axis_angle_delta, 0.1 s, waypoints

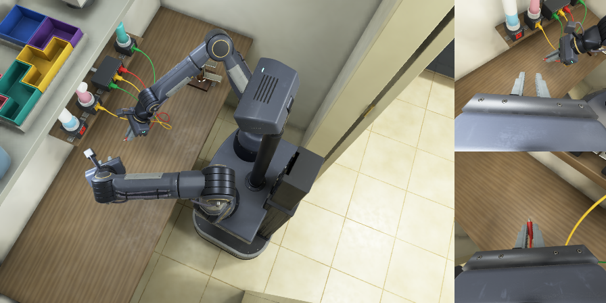R 495 113 207, 29 49 -82, 81 -58 -6, 11. L 427 275 396, 54 -38 -75, -57 -82 0, 22. Base. Camera -83 429 1526, 15 -32 -94, -88 -48 3

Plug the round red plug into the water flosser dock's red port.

right position: 2.1 1.8 1.7; rotation: 0.18 -0.01 -0.98 14.1; gripper: 0.0
left position: 0.0 0.0 0.0
base: 0.0 0.0 0.0
